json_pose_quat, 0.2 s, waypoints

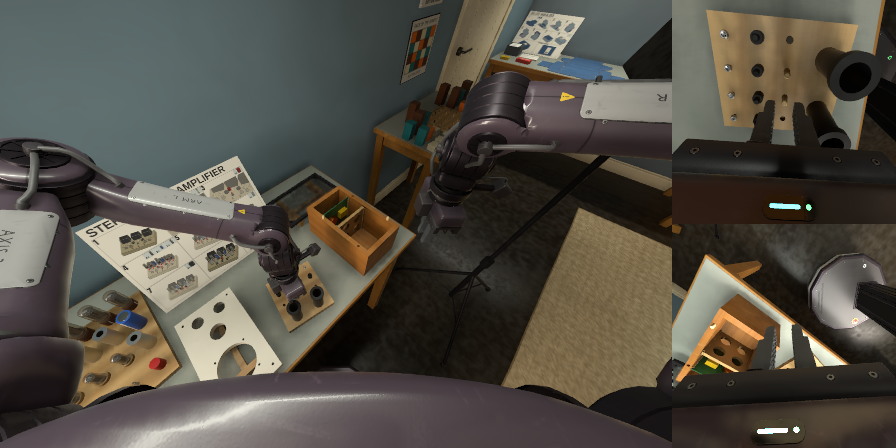R 428 -203 1094, 0 0 -100, -100 0 0, 18. L 370 122 887, 0 0 -100, -84 -55 0, 21. Base. Head 0 52. Camera 131 -1 1509, 61 0 -79, 0 -100 0
{"right": {"position": [0.428, -0.203, 1.094], "rotation": [0.000, 0.707, -0.708, -0.002], "gripper": 0.018}, "left": {"position": [0.370, 0.122, 0.887], "rotation": [0.001, -0.879, 0.476, 0.001], "gripper": 0.021}, "base": [0.000, 0.000, 0.000], "head": [0.000, 0.906]}

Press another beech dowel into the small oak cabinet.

{"right": {"position": [0.428, -0.204, 1.093], "rotation": [0.002, 0.707, -0.707, 0.002]}, "left": {"position": [0.369, 0.123, 0.874]}, "head": [-0.003, 0.905]}
